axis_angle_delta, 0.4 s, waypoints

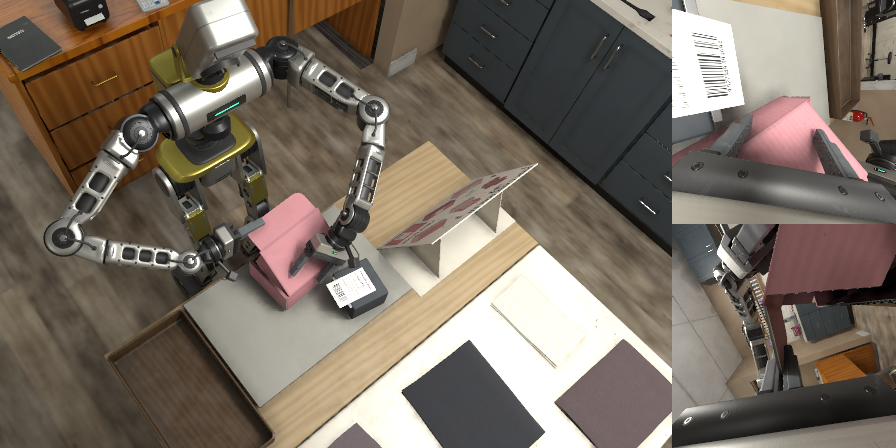R 347 -76 188, 6 100 -2, -14 -1 -99, 2. L 513 -40 108, -1 -68 -73, -43 -66 62, 84. Base. Camera 995 -516 1546, -33 38 -86, 64 76 9

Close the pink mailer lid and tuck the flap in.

right position: 0.5 0.1 -1.2; rotation: 0.08 -1.00 -0.03 16.6; gripper: 0.0
left position: 0.1 0.0 0.0; rotation: 0.06 0.75 0.66 1.9; gripper: 8.4
base: 0.0 0.0 0.0
